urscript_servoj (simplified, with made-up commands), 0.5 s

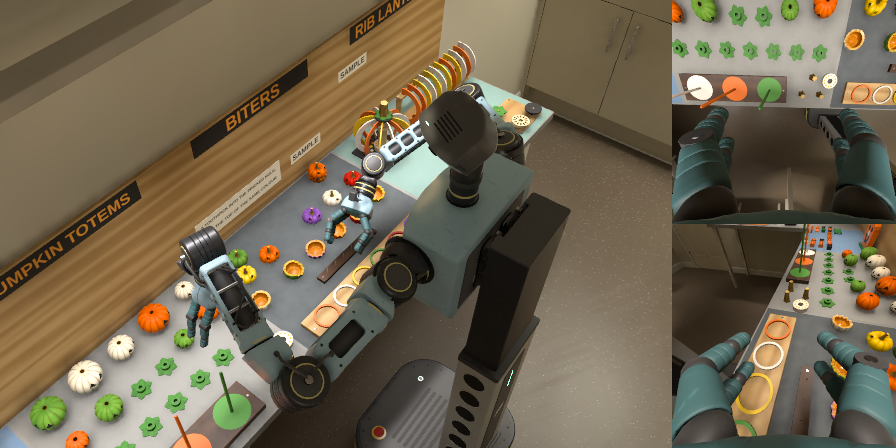R joints 75 48 -103 113 133 -33 12, 350 20 150, -20 84 -50, 97 23 0, 69, tips 19 -43 131, 19 43 132, -19 43 131, -19 -43 131. L joints -63 83 89 112 98 -116 107, 338 456 340, 0 0 -100, 0 -100 0, 112, tips 19 66 131, 19 -66 131, -19 -66 131, -19 66 131. Torso joints 738. Base. Camera -349 913 1514, 42 -51 -75, -79 -62 -2
right: servoj([1.3005, 0.8441, -1.8053, 1.9692, 2.3216, -0.5746, 0.2168])
right: rq_move(97)
right: set_thumb([0.019, -0.043, 0.131])
right: set_index([0.019, 0.043, 0.132])
right: set_middle([-0.019, 0.043, 0.131])
right: set_ring([-0.019, -0.043, 0.131])
left: servoj([-1.0931, 1.4552, 1.5620, 1.9562, 1.7057, -2.0174, 1.8718])
left: rq_move(0)
left: set_thumb([0.019, 0.066, 0.131])
left: set_index([0.019, -0.066, 0.131])
left: set_middle([-0.019, -0.066, 0.131])
left: set_ring([-0.019, 0.066, 0.131])
set_torso([0.738])
set_base([0.000, 0.000, 0.0000])

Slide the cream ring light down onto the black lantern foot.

right: servoj([1.3007, 0.8450, -1.8055, 1.9703, 2.3211, -0.5744, 0.2171])
right: rq_move(96)
right: set_thumb([0.019, -0.044, 0.131])
right: set_middle([-0.019, 0.042, 0.131])
left: servoj([-1.0925, 1.4548, 1.5626, 1.9571, 1.7066, -2.0177, 1.8722])
set_base([0.004, 0.128, -0.0105])
